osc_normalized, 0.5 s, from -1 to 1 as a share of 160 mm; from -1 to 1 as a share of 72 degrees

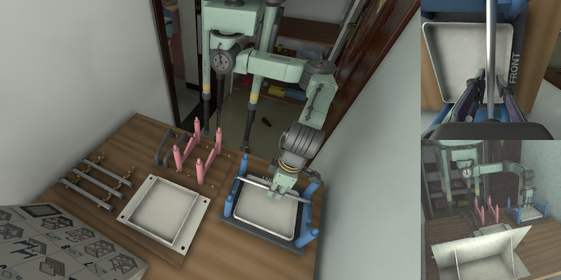R 659 313 69, 0 0 -100, -100 5 0, 23. Base. Camera 1006 213 643, -62 -23 -75, -34 94 0

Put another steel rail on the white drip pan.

[0.003, -0.008, 0.108, 0.000, 0.000, 0.000, 0.54, 0.000, 0.000, 0.000]
